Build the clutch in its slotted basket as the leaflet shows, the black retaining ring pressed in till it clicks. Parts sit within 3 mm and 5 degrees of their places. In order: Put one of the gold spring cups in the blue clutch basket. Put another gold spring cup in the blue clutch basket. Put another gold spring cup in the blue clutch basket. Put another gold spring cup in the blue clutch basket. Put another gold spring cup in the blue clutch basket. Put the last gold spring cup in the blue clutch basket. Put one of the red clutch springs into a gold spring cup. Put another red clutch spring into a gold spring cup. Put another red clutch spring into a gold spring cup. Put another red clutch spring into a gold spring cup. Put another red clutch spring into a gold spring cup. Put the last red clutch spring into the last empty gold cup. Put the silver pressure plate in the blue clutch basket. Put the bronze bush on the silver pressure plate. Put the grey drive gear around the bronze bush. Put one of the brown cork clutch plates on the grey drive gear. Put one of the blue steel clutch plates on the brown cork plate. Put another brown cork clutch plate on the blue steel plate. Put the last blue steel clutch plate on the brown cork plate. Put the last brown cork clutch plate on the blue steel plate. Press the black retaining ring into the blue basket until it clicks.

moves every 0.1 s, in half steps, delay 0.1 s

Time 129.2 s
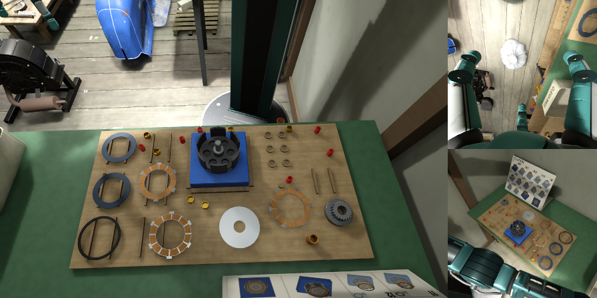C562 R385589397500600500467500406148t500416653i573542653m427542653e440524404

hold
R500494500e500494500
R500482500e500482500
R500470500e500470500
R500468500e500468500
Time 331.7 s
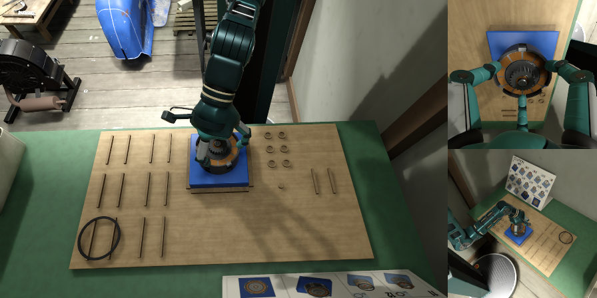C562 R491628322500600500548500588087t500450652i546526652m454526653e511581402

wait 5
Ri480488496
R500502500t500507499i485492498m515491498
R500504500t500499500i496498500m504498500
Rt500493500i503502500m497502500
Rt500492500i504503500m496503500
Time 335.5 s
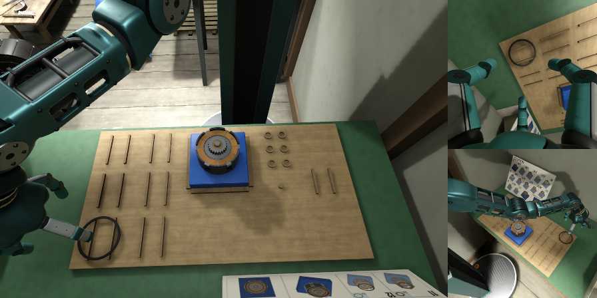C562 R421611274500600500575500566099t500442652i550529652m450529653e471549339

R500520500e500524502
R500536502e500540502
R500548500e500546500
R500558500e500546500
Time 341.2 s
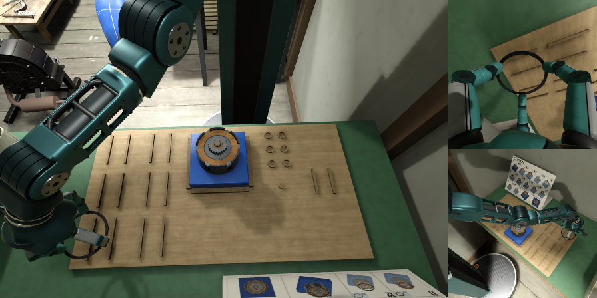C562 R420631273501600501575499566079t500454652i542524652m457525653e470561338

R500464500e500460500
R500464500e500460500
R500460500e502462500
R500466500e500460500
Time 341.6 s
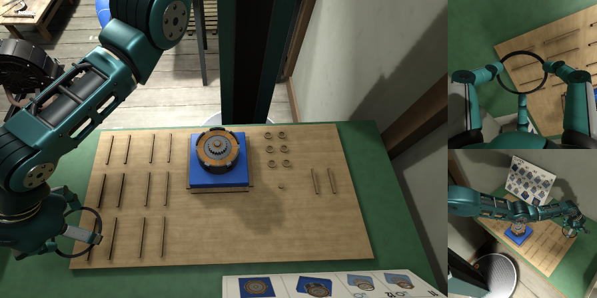C562 R420623273501600501575499566079t500454652i542524652m457525653e470553338

R500478500e500460498
Re500474498
hold
hold
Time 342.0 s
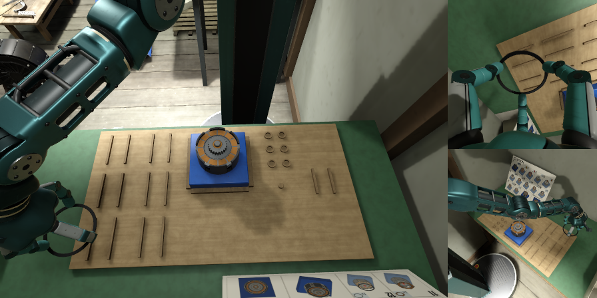C562 R420618274501600501575499566079t500454652i542524652m457525653e470546338

hold
hold
R519498514
R541498528
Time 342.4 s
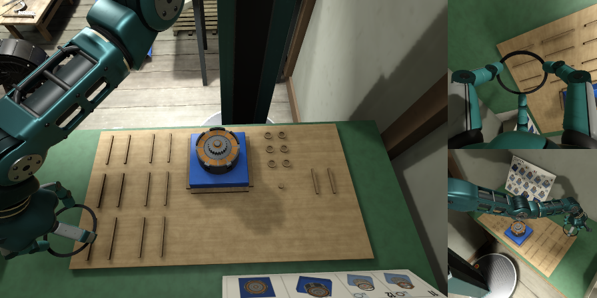C562 R420618273501600501575499566079t500454652i542524652m457525653e470546338

R565500546500496500500
R580498557500492502500
R589500565500488500500
R591500564500486500500
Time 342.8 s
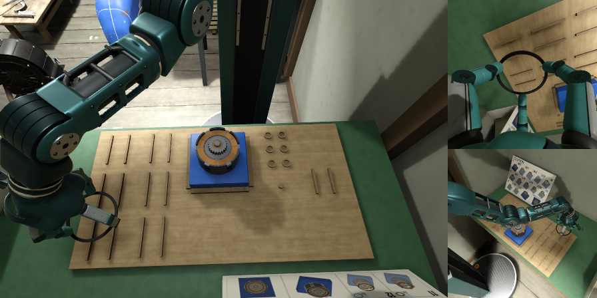C562 R432618282500600501573500568079t500454652i542524652m457525653e480562349

R589502565502484500500
R589502563502482500500
R589502563500482498500
R591502562500482498500
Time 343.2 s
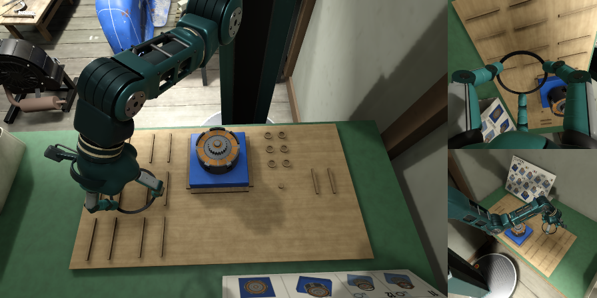C562 R451618295499600500565500576079t500454652i542524652m457525653e493574365

R591502562502482500500
R591502564502482500500
R589504565500484498500
R589504563500486498500
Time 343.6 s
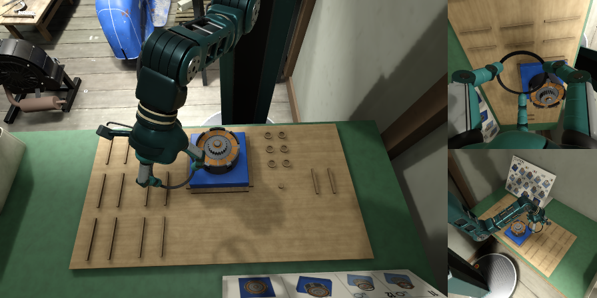C562 R470618307499600500555500584079t500454652i542524652m457525653e504580381

R582504558502490500500
R574506552502494500500
R553516538
R531524522500498498500
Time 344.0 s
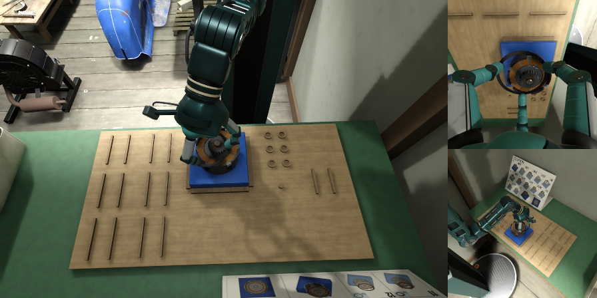C562 R485619318499600500549501587079t500454652i542524652m457525653e510582396

R512520508
hold
hold
hold
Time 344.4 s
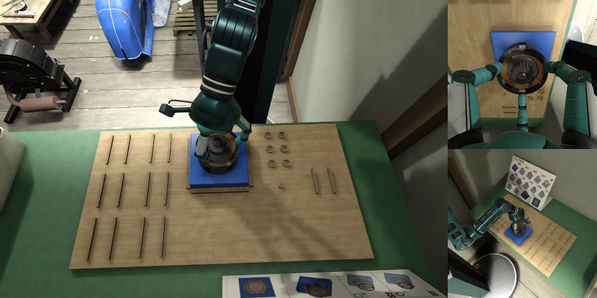C562 R491623322500600500548500588079t500454652i542524652m457525653e511581401

hold
R502504502502500500500
R500508502504500499500
R500510500
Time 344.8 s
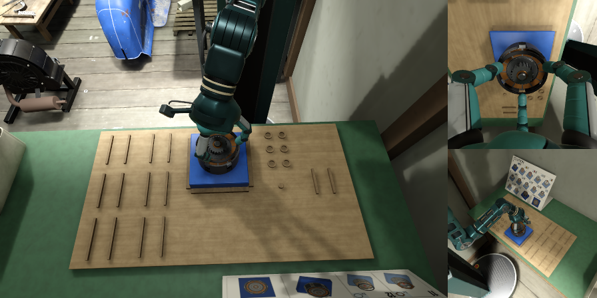C562 R492624323500600501548499588079t500454652i542524652m457525653e511581401

R500510498
R500510500
R500510502
R500508500
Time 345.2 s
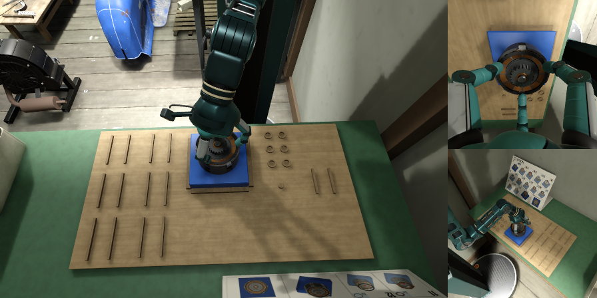C562 R491626323500600502548498588079t500454652i542524652m457525653e510581401

R500506500
R500506500
hold
hold
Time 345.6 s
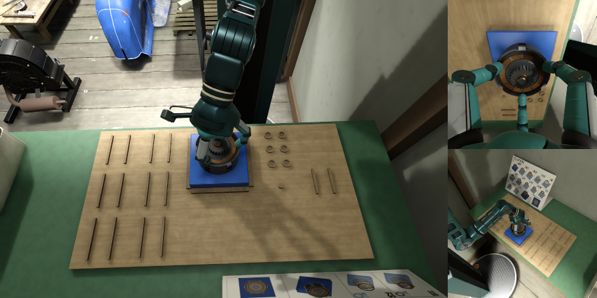C562 R491627323500600501548499588079t500454652i542524652m457525653e511581401

R500506500
R500510500
R500512502
R500514502
R500518500
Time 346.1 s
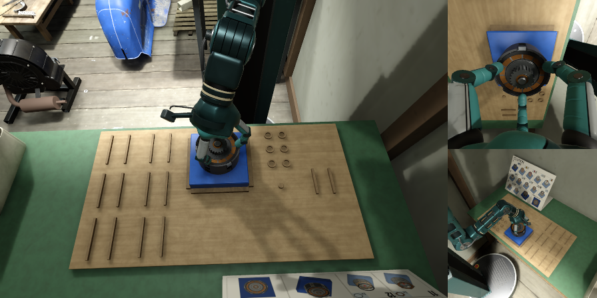C562 R491627323500600501548499588079t500454652i542524652m457525652e511581401

R500520500
R500524502
R500526502
hold
hold
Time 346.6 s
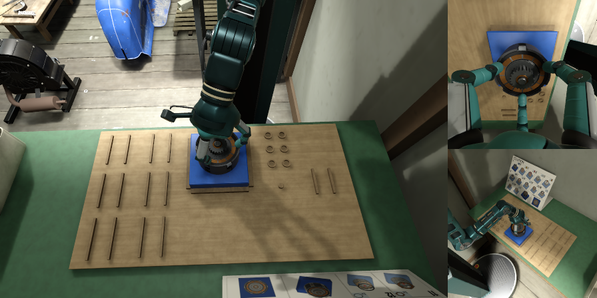C562 R491627323500600500548500588079t500454652i542524652m457525652e511581401

R500518500
R500512502
R500506502
R500500502
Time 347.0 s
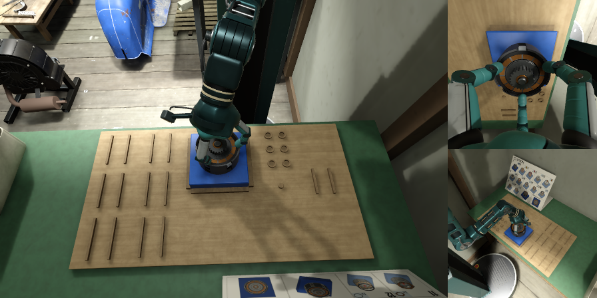C562 R491627323500600501548499588079t500454652i542524652m457525652e511581401

R500496502
R500494502
hold
hold
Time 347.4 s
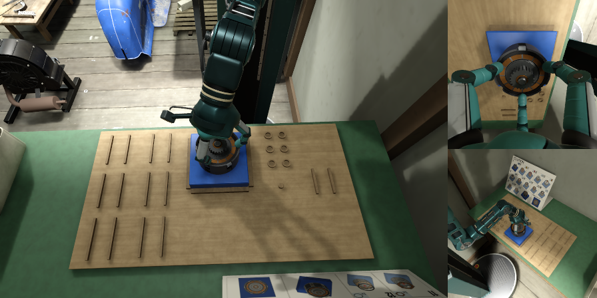C562 R491627323500600502548498588079t500454652i542524653m457525652e511581401

R500498502500500500500
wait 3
R500500500
hold
hold
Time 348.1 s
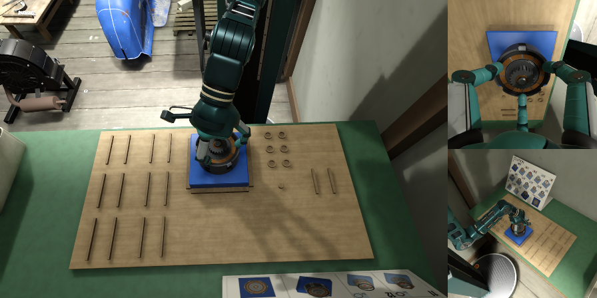C562 R491627323501600502548498588079t500454652i542524653m457525652e511581401

hold
Rt500514498m520488496
R500496502t500501502i492496501m508496501
R500494502t500477504i516509504m485509504
Rt500467501i530517500m471517500
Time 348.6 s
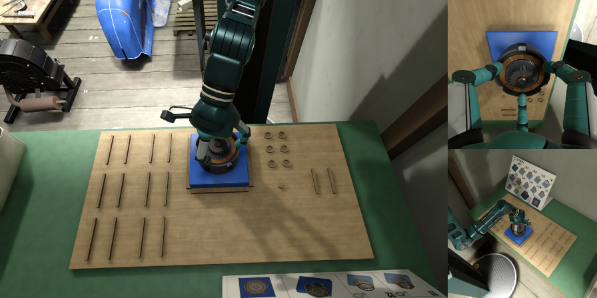C562 R491627323501600501548499588079t500454653i542524653m458525653e511581401

Rt500463497i532518497m468518497
Ri520511496m481511496
Rt500491498
hold
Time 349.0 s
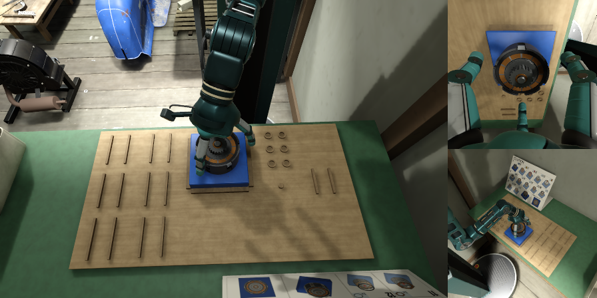C562 R491626323500600501548498588148t500416653i571541653m429541653e511581401

Rt500501501
hold
R502496500t500501500
R500482500
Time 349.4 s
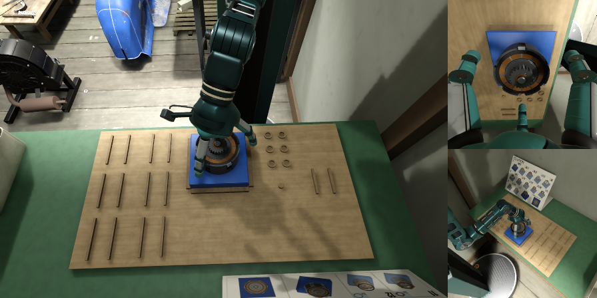C562 R491626323500600502548498588148t500415653i574542653m427542653e511581401

R500464498
R500444498
R500430500
R500428500500500500500
